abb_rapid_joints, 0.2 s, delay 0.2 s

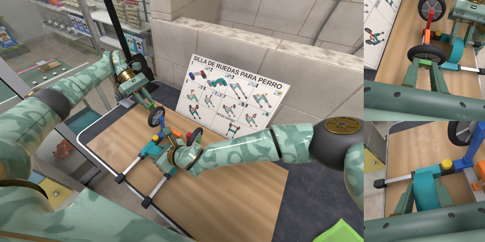R joints 87 -8 -125 93 20 -30 -89, 351 221 87, 18 75 -64, 97 -23 0, 39. L joints 60 46 -47 54 -114 125 -147, 504 326 163, -21 -73 -65, -96 28 0, 23. Torso joints 347. Base. Head 22 50. Camera 134 29 598, 59 24 -77, 38 -93 0
T_ROB_R: MoveAbsJ [86.8,-8.3,-124.5,92.5,20.4,-30.3,-89.4], vmax, fine, tool0;
T_ROB_R: g_MoveTo 39.5;
T_ROB_L: MoveAbsJ [60.4,45.9,-47.3,54.1,-113.9,125.2,-147.0], vmax, fine, tool0;
T_ROB_L: g_MoveTo 22.9;
Set_torso [346.8];
Set_base [0.0,0.0,0.0];
Set_head [22.1,50.2];

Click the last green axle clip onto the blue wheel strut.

T_ROB_R: MoveAbsJ [86.9,-8.4,-124.6,92.5,20.6,-30.3,-89.4], vmax, fine, tool0;
T_ROB_R: g_MoveTo 29.3;
T_ROB_L: MoveAbsJ [56.6,47.9,-43.9,61.8,-113.7,120.7,-139.6], vmax, fine, tool0;
T_ROB_L: g_MoveTo 0.2;
Set_base [-0.1,0.0,0.0];
Set_head [21.9,50.2];
